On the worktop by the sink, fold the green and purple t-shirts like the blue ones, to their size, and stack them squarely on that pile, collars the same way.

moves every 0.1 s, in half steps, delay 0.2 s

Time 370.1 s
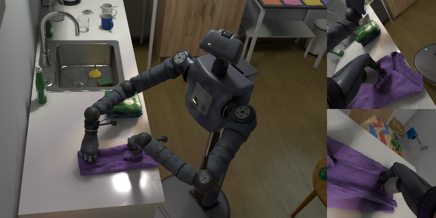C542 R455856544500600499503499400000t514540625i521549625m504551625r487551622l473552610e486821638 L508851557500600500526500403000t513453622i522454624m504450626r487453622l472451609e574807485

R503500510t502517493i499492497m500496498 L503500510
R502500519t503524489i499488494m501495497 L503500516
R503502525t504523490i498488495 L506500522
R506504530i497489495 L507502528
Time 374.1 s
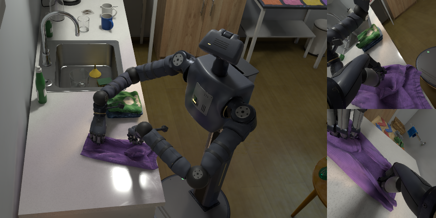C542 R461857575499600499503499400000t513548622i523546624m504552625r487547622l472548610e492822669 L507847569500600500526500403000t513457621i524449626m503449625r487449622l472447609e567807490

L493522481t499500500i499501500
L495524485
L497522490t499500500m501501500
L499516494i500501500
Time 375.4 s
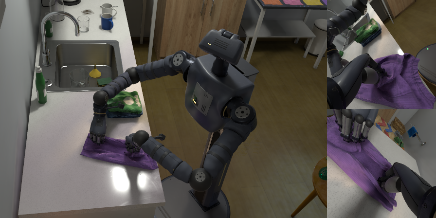C542 R461857575499600499503499400000t513548622i523546624m504552625r487547622l472548610e492822669 L505853561500600499526499403000t513452621i523455624m504448627r487453622l472451609e570809489

L500506500
L500506500
L500506500t504485493
L498506501
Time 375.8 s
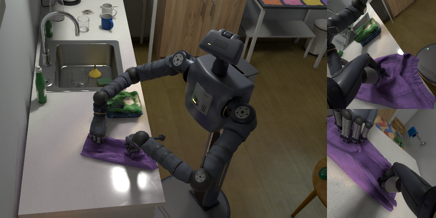C542 R461857575499600499503499400000t513548622i523546624m504552625r487547622l472548610e492822669 L505854561500600499526499403000t513451621i523456624m504448627r487453622l472451609e571810489

L498506501
L500506500
L500506500
L500506500
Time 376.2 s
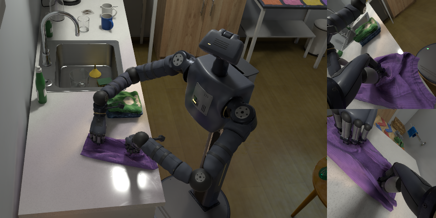C542 R461857575499600499503499400000t513548622i523546624m504552625r487547622l472548610e492822669 L505855561500600499526499403000t513450622i523456624m504448627r487453622l472451609e571810490

L500506500
hold
hold
L500504500
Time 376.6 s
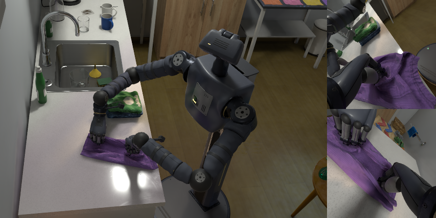C542 R461857575499600499503499400000t513548622i523546624m504552625r487547622l472548610e492822669 L505856561500600499526500403000t513450622i523456624m504448627r487453622l472451609e571811490

R500504500 L502504504500498500500
R501506502502498499500 L502504508500496500500
R502506504 L504504513502494499500
R501504506501496497500 L504504518502492499500
R502504508501496497500 L504506522500490500500
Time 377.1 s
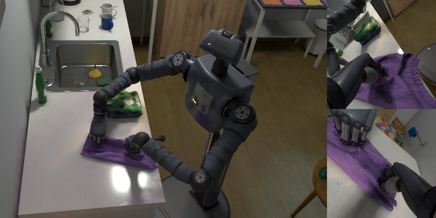C542 R461857576499600500504500400000t513548622i523546624m504552625r487547622l472548610e492822669 L505856562499600500528500404000t513450622i523456623m504448626r487453621l472451609e571811490

R503506510502496499500 L504506527499490498500i496507497
R503506510500494500500 L508504530501490497500
R503506510 L507506528502488499500i497508496
R500506509502496499500 L505506529500488500500i499510495
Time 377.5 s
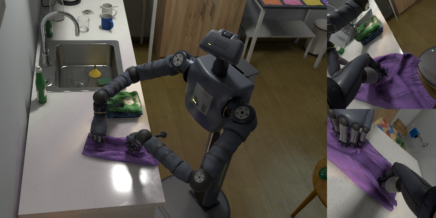C542 R461857577500600500507500400000t513549622i523546624m504552625r487547622l472548610e492822670 L506856567500600500535500406000t512451622i521455624m504448626r487453621l472451609e571812491

R500506509502494499500 L505506529500488500500
R500508509501494497500 L505506529501488497500i499509496
R500508509501496497500 L505504529501488497500i497507497
R500508509502496499500 L503504530500490500500
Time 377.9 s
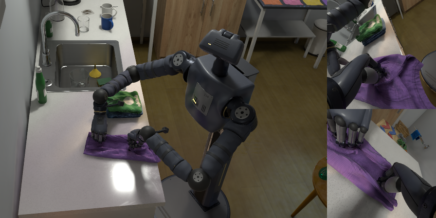C542 R462857579500600500511500401000t513549622i523546624m504552625r487547622l472548610e492821672 L507856572499600500543500410000t513451622i523457623m504449626r487453621l472451609e570814492

R500506509502496499500 L503506530500490500500
R501506511500496500500 L503506530499488498500
R498508510500494500500 L502506528499488498500i500509496
R498508510 L503506525500490500500
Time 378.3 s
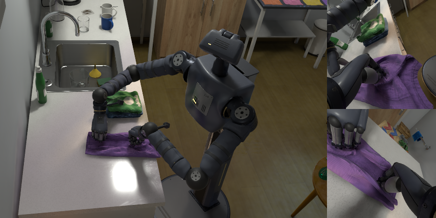C542 R462857581500600500513500401000t513549622i523546624m504552625r487547622l472548610e492821673 L508856578500600500549501413000t511451622i520455624m504448626r487453621l472451609e568815495

R499508507501496497500 L503504521502492499500
R498506505 L502504517501494497500
L502506513499496498500i497507497
L501506506500498500500
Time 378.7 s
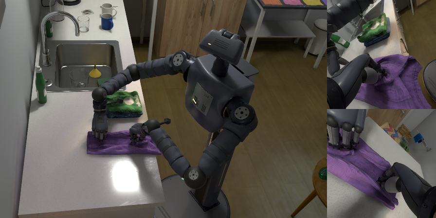C542 R462857582500600500517500401000t513549622i523546624m504552625r487547622l472548610e493820674 L508856583500600501556501417000t513451622i523457623m504449626r487453621l472451609e567817498

R499508503
hold
hold
hold
hold
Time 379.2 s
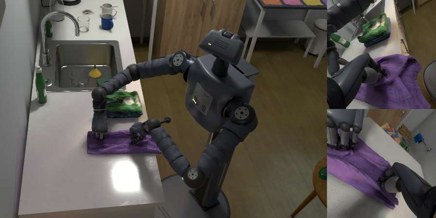C542 R462857583500600500517500401000t513549622i523546624m504552625r487547622l472548610e493820674 L508856584500600500557501418000t513451622i523457623m504449626r487453621l472451609e566818499

hold
R501508497 L501504502499496498500
R501508493 L502504504499494498500
R503506492 L503506505499494498500
R505506491 L504506503501494497500
R503506492501500502500
L502504499500498500500
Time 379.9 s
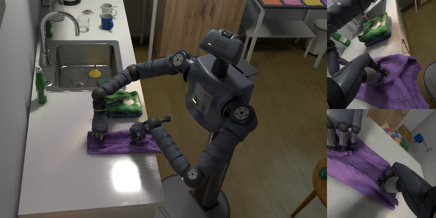C542 R462857582500600500517500401000t513548622i523546624m504551625r487547622l472548610e492820673 L508856584500600500559500420000t513451622i523457623m504449626r487453621l472451609e566818499

hold
hold
hold
R501496497501500497500 L502498499499498498500
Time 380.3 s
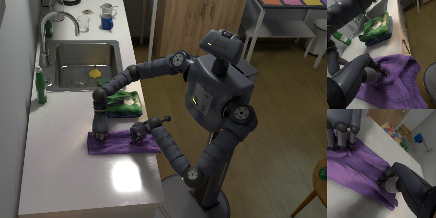C542 R463857581499600500517500401000t513548622i523546624m504551625r487547622l472548610e492821673 L509856585500600500561500421000t513451622i523457623m504449626r487453621l472451609e566818499

R502484495501502497500 L503488496499496498500
R505470491499504498500m501493497 L502478495499494498500
R507458492500508500500t505517492 L503470492500492500500
R512458497500512500500 L506468490500490500500
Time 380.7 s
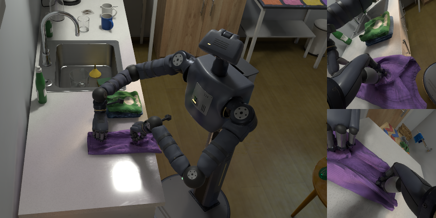C542 R463855580501600501516501401000t513549622i523546624m504552626r487547622l472548610e492820673 L509855584501600500563499422000t513451622i523457623m504448626r487453621l472451609e566818499

R515464499500516500500 L507468488500490500500
R520472504500518500500t503504499i498499499m500496498r500504500l500503500 L506474486500488500500
R523480506500520500500l500504500 L506480484500488500500
R529486508500522500500t503503499i498499499 L506484481500488500500t503500500i498497501m500503498r500496500l500496500
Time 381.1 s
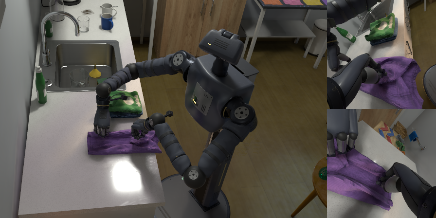C542 R466847580501600500506500400000t513549622i523546624m504552626r487547622l472549610e491818673 L510848582501600500568500427000t513451622i523457623m504448626r487453621l472451609e566816497

R532488511500526500500t502499500i500502501m500498499 L507486479500486500500
R536488514500530500500t502497500i501504501 L507488479500486500500t503499500
R539490516500530500500m500499499 L509490478499486498500t503498500i499500500
R538494519500530500500i501503501m500499500 L507494479499488498500t503502501i500498501m500503499
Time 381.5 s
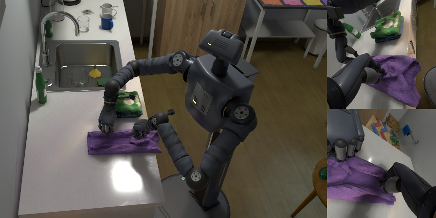C542 R471844582500600500491500400000t512546623i521547624m504553626r487551622l472552610e493817679 L511845578501600500575500433000t512452622i522454624m504448627r487451621l472448609e568815495

R534496519500526500500t502500500i501503501m500499500 L506496481500490500500t502506502i501496502m500502499
R525498515500520500500 L506498484500492500500t502506501
R519500511499516498500t501500500i501503501 L504498489500494500500t501506501i502496501m500502499
R512500505t501499500 L502500495500496500500t501503500i502497501
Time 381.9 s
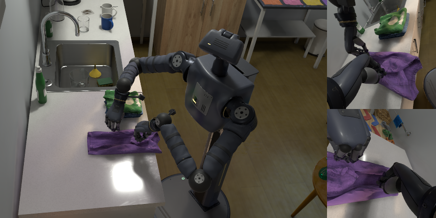C542 R480842586500600500468500405000t512546622i522547625m503553626r487551622l472552610e496816685 L513843574501600500581499441000t512452622i521454624m503447627r487450622l472447609e571815492

Ri501503501
Ri501503501 Lt501503501i501496502
Li501496502
Rt500499500i501503501 L499500498t500503501
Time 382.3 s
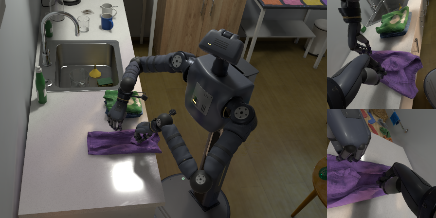C542 R481842587501600499463500407000t512546622i522547625m503553626r487551622l472552610e497816686 L513843573501600500582499443000t512452621i523454624m503447627r487450622l472447609e572815491

R500502496 L498500496 B499500499
R496502493i501503501 L497500495i502496501 B498500497
R494500492 L496500493500498500500t500504500 B496500494
R493498490 L493500490 B495500491
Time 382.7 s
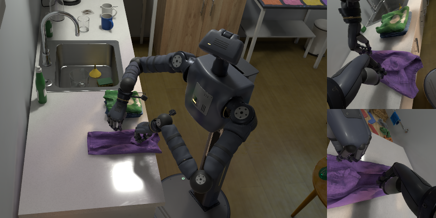C542 R481842587501600500463500407000t512545622i523548625m503552626r487551622l472552610e497816686 L513843572501600500582499443000t512452621i523453624m503447627r487450622l472447609e572815491

R491500486502498499500 L492500488500498500500 B494500489
R489500481501496502500 L492498484500498500500 B492500487
R487500473500496500500 L489500478500496500500t500502501i502494502 B491500485
R487500469500496500500i500499500 L490500474500494500500 B490500483
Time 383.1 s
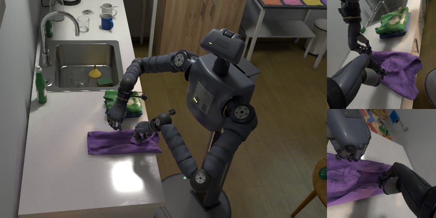C542 R481843588501600500462501408000t513545622i524551626m503552626r487551622l472552610e500818686 L513843574501600500581499442000t512454620i523455624m503448626r487450622l472447609e572814492

R487498464500494500500 L488500470500494500500 B489500481
R485500460500492500500 L486500467500494500500t499503501 B487500480
R483500457500492500500 L486500467500494500500 B487500479
R483498455498494501500 L487500464498492501500 B486500478
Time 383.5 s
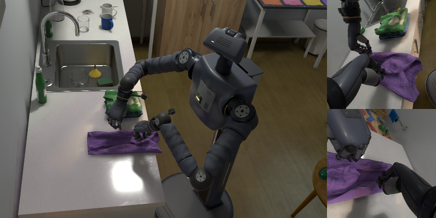C542 R481843590501600500460501408000t513544622i524550626m503552626r487551622l472552610e504820686 L512843575501600500581499441000t512454620i523454624m503448626r487450622l472447609e572813493

R482498453498492501500i499499500 L485498460498492501500i502495501 B486500476
R481500452500492500500t499501500 L484500459500492500500 B485500476
R482500449500492500500 L486500458500490500500 B485500476
R480500445501490502500m500499500 L488500457500490500500 B485500476
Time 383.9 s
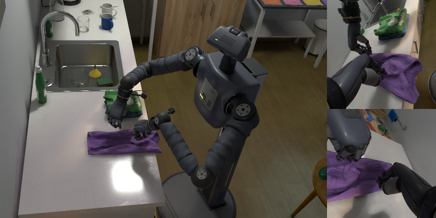C542 R480842592501600500460500408000t512544622i523550626m503552626r487551622l472552610e510822685 L512843576501600500580499440000t512454620i524453625m503448626r487449622l472447609e573812495

R482500444501490502500 L488500457500492500500 B486500476
R483500446498492501500m500499499 L485500456500492500500e518486478 B486500476
R484500448498492501500m500499499 L485500456500490500500 B486500477
R482498449500490500500 L489500459500490500500i501496501 B487500478
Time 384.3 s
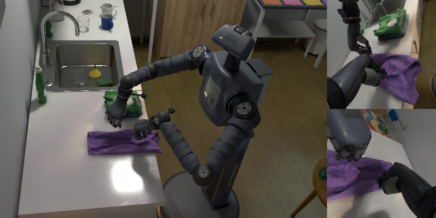C542 R480843592501600501460501409000t512544622i523549625m503552626r487551622l472552610e516822683 L512843576501600500580499440000t512454620i524453625m503448626r487449622l472447609e575811497

R484498450500490500500 L491500460500490500500 B487500480
R487500451500492500500 L490500461500492500500 B488500481
R489500454500492500500 L491500462500492500500 B489500482
R489500459498492501500 L492500466500492500500 B491500484
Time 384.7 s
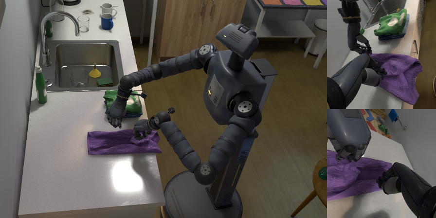C542 R481843592501600500460501408000t512544622i523549625m503552626r487551622l472552610e522821681 L512843576501600500580499440000t512455620i523453624m503448626r487449622l472447609e576809497

R490500461498494501500 L496500469500492500500 B492500487
R491500464501494502500 L498500472500494500500 B493500489
R496500469501496502500 L498500474500496500500 B494500491
R498500474500496500500i499499500 L498500479500496500500 B495500493
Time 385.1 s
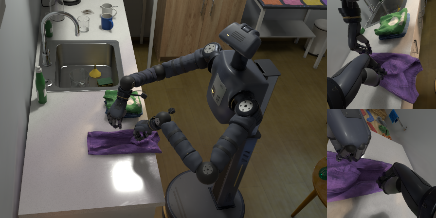C542 R481842590501600500461501408000t512544622i523549625m503552626r487551622l472552610e526820678 L512843575501600500581499441000t512455621i523453624m503448626r487449622l472447609e578808497

R499500480500496500500 L499500485500496500500 B497500496
R499500485 L501500488500496500500
R500500487498498501500 L502500490
R502500490 L503500492
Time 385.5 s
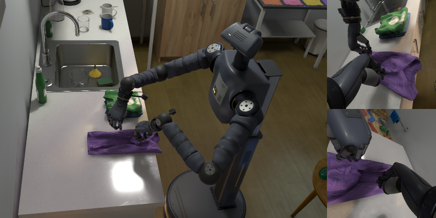C542 R481843589501600501462501408000t512544622i522550626m503552626r487551622l472552610e528819675 L513843574501600500582499442000t512455621i523453624m503448626r487449622l472447609e580807497

R502500495500498500500
hold
hold
hold
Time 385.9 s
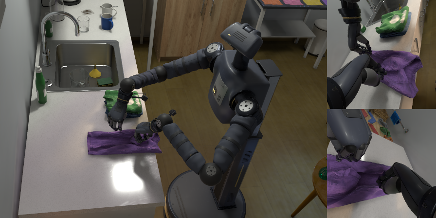C542 R482843587501600500463500407000t512545622i522550626m503552626r487551622l472552610e528819674 L513843572501600500582499443000t512455621i523453624m503448626r487449622l472447609e581807496

R511500504498504501500 L502500499
R524498508496506502500 L504500498501500502500
R538498515495510503500 L508498498502498504500
R547496519493514504500 L512498497503496505500
R557498521489518505500 L515500495506496508500
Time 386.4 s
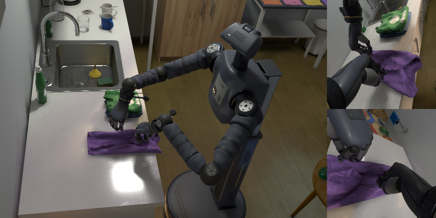C542 R484843587500600499461499408000t512545622i522550626m503552626r487551622l472552610e529820676 L514843572501600500582500443000t512455621i523453624m503448626r487449622l472447609e582807495

R562498523487520506500 L520500495507494510500
R565500524486518509500m501498499 L523500493506494513500
R565500524486518509500 L527500496507492514500
R565500524485518510500t499498500i500501500m500500499r500502500l500502500 L533500495511490517500t499505501i502492503m500498500r500498500l500498500
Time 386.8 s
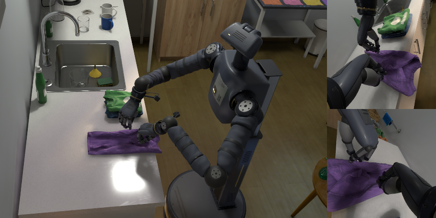C542 R495842591495600492450491414000t512545622i522550626m503552626r487551622l472552610e536827685 L517843571495600504584506446000t512455621i523453624m503448626r487449622l472447609e587808492

R564502522484516512500t499494501i501503500m500503500r500504500l500505500 L538502495512490521500t499509501i503490503m500495500r500495500l500495500
R563502520482516513500t499486501i500511500m500511501r500508499l500509500 L542502495512488525500t499516502i502484503m499489501r500492500l500491500
R561502519483516515500t499491501i500507500m500505500r500505500l500506500 L547504497513486527500t500508501i500492501m500494500l500494500
R556502519481516516500t501488501i499512500m500510500r500510500l499510500 L547504497514486529500t501512501i499489499m501489499r500488500l500491500
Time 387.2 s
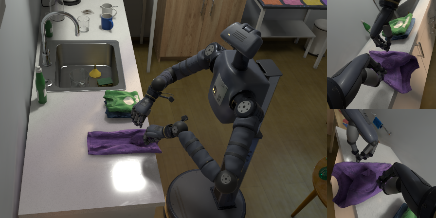C542 R509842596485597482441476423000t512543622i523551626m503553625r487553622l472554610e547835695 L523843570482598510585521452000t511459621i525448626m503446626r487447621l472445609e599810488

R553502518481514516500t501496500i499505500m500503499r500506501l500505500 L543504497514488529500t502503501i499495499m501497499r500495500l500496500
R548502517482512518500t502490500i499511500m500511500r500511500l500509500 L537504498514490529500t502509501i499487499m501491499r500490500l500490500
R542506513483512520500t502497500i499503500m500503500r500504500l501504500 L532506498511490528500t502502501i499495499m500498500r500497500l500496500
R538510510481514520500t502490500i500510500m501510500r500510500l500511500 L530510497509490527500t502509501i498489499m500490500r500490500l500489500
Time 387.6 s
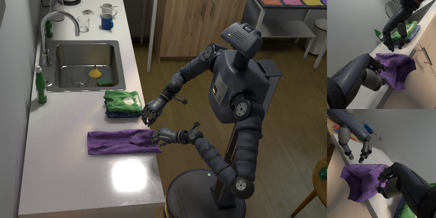C542 R521842600472591470436459435019t512530624i522563625m503563625r487563621l472565610e564843702 L532844570461590517583543464020t512472623i524438627m503435626r487436621l472435609e617814486

R537514511482514522500t501497501i500504500m501503500r500504500l500505500 L528512498508488525500t501503500i498497499m500497500r500497500l501496500
R534520510483514524500t501489501i500511500m500511500r500511500l500511499 L525516497508488525500t501510500i499490500m500490500r500490500l501490500e577534534
R531522509483512524500t500497500i500503500m500503500r500503500l500503499 L523520498509490527500t501503500i499498500m500497500r500497500l500497500e582536545
R529526508481512525500t501490500i500510500m500510500r500510500l500510500 L521524498507490528500t501510501i499491500m500490500r500490500l500491500e588542562
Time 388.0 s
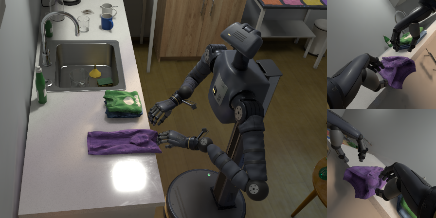C542 R528843602458583463437444446034t514523624i521571626m504571625r487571622l472574610e585848706 L537845569445581520576559473034t514478624i522428626m503428626r487429622l472426609e634820490

R526526507483510524500t501498500i500502500m500502500r500502500l500502500 L519526498506492526500t501502501i499498500m500498500r500497500l500497500e590546576
R521522506487506520500t501491500i500509500m500509500r500509500l500508500 L514520497505494520500t500510500i500490499m501491499r500490500l500490500e568534562
R511516504491504513500t500489500i499511500m500511500r500511500l500509498e595492458 L510516497502496513500t500511500i500489500m501490500r500489500l501493499e541518542
R502510504492504511500t500490500e582490453 L504512498501498511500m500490500l501495499e521510525
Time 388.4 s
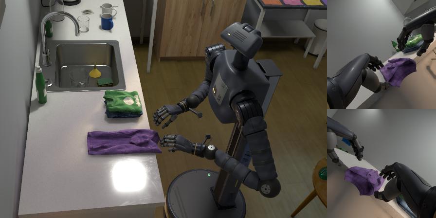C542 R534847604441568457444427460051t514514624i522580626m504580626r487580622l472583610e613848705 L541848569429567520565574482050t515486624i521421626m503420626r487420622l472418610e652828502

R502508504493504512500e569490455 L504512498503498510500i500495500l500496499e511506513
R507514501494502510500t500497500i500502500m500502500r500503500l500503499e555490462 L504512500503498510500t500503500i500498500m500497500r500497500l499493498e503502505
R512524497494500510500t500495500i500504500m500504500r500504500l500504499e474500528 L506514499503498516500t500504500i500496500m500496500r500496500l499493497e494500496
R510528502490500516500t500496500e400506582 L506520499506500522500l499495498e480500487
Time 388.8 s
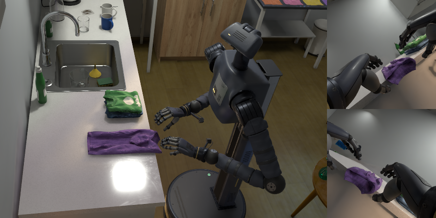C542 R536850605432557454452418468073t515503625i521591626m504591626r487591622l472592608e631846696 L543852569421558520557581486072t515497625i521409626m504409626r487409622l474412609e659831508

R504528509485500520500t500495500i500505500m500505500r500505500l501503499e392504575 L504526503505500524500t500505500i500495500m500495500r500495500l500495498
R504526507485500520500e422502540 L503526501504500522500
R507522501488500517500t500497500i500503500m500503500r500503500l500503499 L506522499505502520500t500503500i500497500m500496500r500496500l500497499
R506518499491500513500r500502500 L505518497505502515500
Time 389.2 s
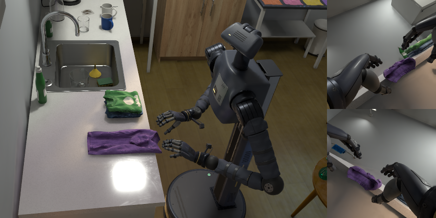C542 R538855605426546451461411475083t515498625i521596626m504595626r487596622l472597606e619846706 L544855569414546521545589489082t515502625i521405626m504405626r487405622l472404606e655831507

R502512499495498509500 L502512499503500510500
R498506501497498504500
hold
hold
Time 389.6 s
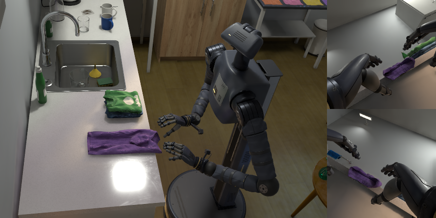C542 R539859605422535448471406481089t515495624i521599626m504598626r487599622l472598606e610847708 L545859568409534523534594492088t515505625i521402626m504401626r487401622l472402606e651834507

hold
L502500499
hold
hold
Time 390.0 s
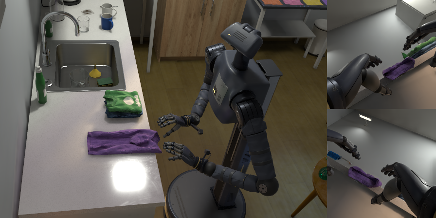C542 R538859605422534447472406481089t515495624i521599626m504598626r487599622l472598606e610847708 L545859568409534523533594492088t515505625i521402626m504401626r487401622l472402606e651834507

hold
R497500499 L496500500
R495502498 L492502502
R490504498 L487502502
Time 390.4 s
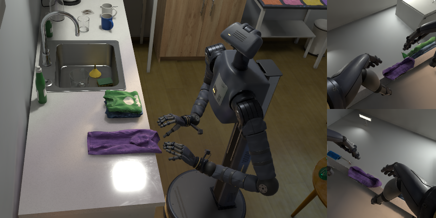C542 R538859605422534447472406481089t515495624i521599626m504598626r487599622l472598606e610847708 L545859568409535523534594492088t515505625i521402626m504401626r487401622l472402606e651834507

R485504496 L484502503
R481502494 L479502503
R479502493 L478504504
R479502493 L478504504
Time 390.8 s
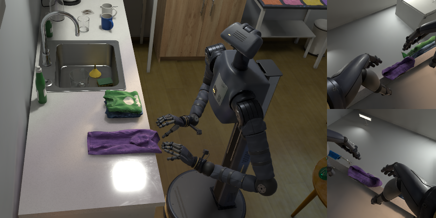C542 R536859604422534447472406481089t515495624i521599626m504598626r487599622l472598606e608848707 L542859569409535523534594492088t515505625i521402626m504401626r487401622l472402606e650835508

R479502493501502502500i500501500m500501500r500499500l500501500 L476500505501502502500i500499500r500501500
R477500489t500505501i500499500m500499500 L473500504t500495501i500501500m500501500
R476500487500500500500t500503500i500498500m500498500r500498500l500498501 L471500505500500500500t500497500m500503500r500503500l500502501
R475500485i500497500m500497500r500497500l500498501 L474500506i500503500
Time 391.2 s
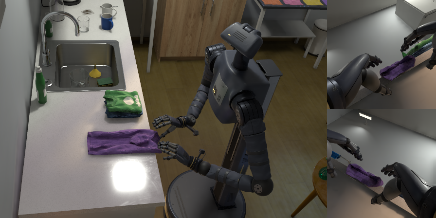C542 R532860603422534448472406481089t515495624i521599626m504598626r487599622l472598606e606849705 L537860570409534523533594492088t515505625i521401626m504401626r487401622l472402606e646838510

R478498486t500501500i501500500m500500499r500495500l500496502 L476498505i500499500m500500499r500504500l500503501
R487496491t500510501i500496501m500498500r500495500 L484496503t500491501i500504501m500502500r500504500l500503501
R496494495t500506500i500494500m500493500r500495500l500495502 L492494502t500494500i500506500m500507500r500506500l500505502
R500492500t500508499i500491499m500488500r500489500l500489502 L498490501t500491499i500509499m500512500r500512500l500512502
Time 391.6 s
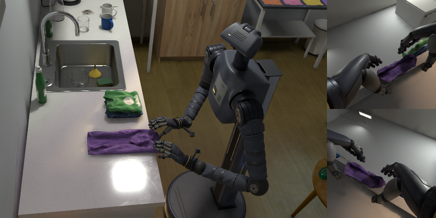C542 R526860600422534448472406481083t515498625i521596626m504596625r487595622l472596607e603851702 L532860571409534523533594492083t515501625i521403626m504404625r487404622l472404607e643840511

R501492502t500506499i500493499m500488500r500489500l500489502 L500490500t500493499i500507499m500512500r500512500l500517502
R500494500t500509500i500491500m500488500r500489500l500487500 L502494499t500491499i500509499m500512500r500512500
Rt500510500i500488500m500488500r500488500l500489500 Lt500489500i500511500m500512500r500512500l500511500
Rt500510500i500488500m500488500r500488500l500490500 Lt500490500i500512500m500512500r500512500l500511500
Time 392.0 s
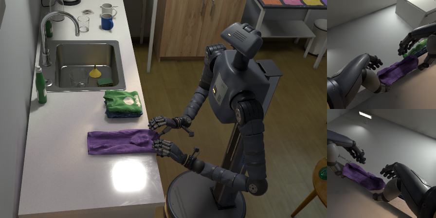C542 R526858599422534448472406481063t515508624i521587625m504585625r487584622l472584610e603851701 L531858571409534523533594492063t515491624i521412626m504415625r487416622l473418610e642840512

Rt500509500i500488500m500488500r500488500l500494500 Lt500490500i500512500m500512500r500512500l500504500
Rt500510500i500488500m500495500r500494500l500495500 Lt500491500i500512500m500505500r500506500l500504500
Rt500509500i500494500m500495500r500496500l500495500 Lt500492500i500505500m500505500r500504500
Rt500504500i500493500m500494500r500495500l500495500 Li500505500m500505500r500504500l500505500
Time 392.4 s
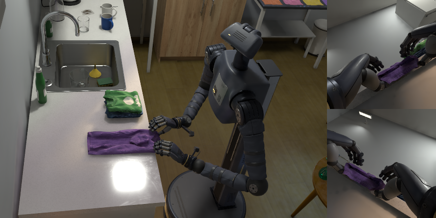C542 R526858599422534448472406481037t515520625i521573626m504570626r487570622l472572609e603851701 L531858571409534523533594492036t515479624i521426625m504430625r487431622l472431610e642840511

Rt500505500l500496500 Lt500497500i500505500m500505500
Rt501506498i500495499m500498499r500494500l500494500 Lt500496500m500504500
Rt501516495i500492497m500497498r500494500l501494500 Lt501492498i500504499m500502499r500504500l500504500
Rt502521493i500489496m500495498l501494500 Lt502483495i500508497m500505498r500505500l500505500
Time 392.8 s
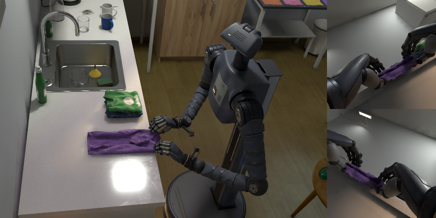C542 R526858599422534448472406481021t515528625i521564626m504563626r487563622l472566609e603851701 L531858571409534523533594492021t515472624i521435626m504436626r487437622l472435610e642840511

Lt502480493i500510497m500506498l500505500
Rt501511496i499493498m500496499
Rt501511496i499492498r500499500 Lt501489496i499507498m500504499r500502500
Rt501512496m500496499r500498500l500499500 Lt501489496i499508497l500502500
